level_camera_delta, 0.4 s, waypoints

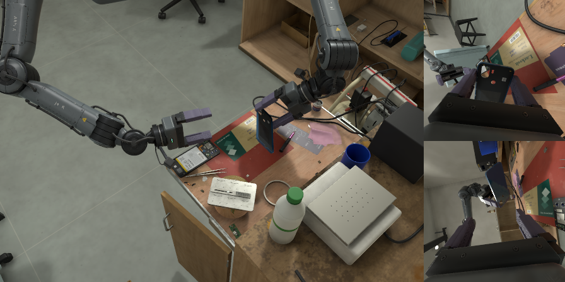R -24 799 654, 96 0 29, 0 100 0, 92. L 159 831 714, -75 66 -5, 66 73 -19, 75. Camera 1696, -1 80 60, 100 1 0

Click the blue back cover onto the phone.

R500500500 L447483503504482544497
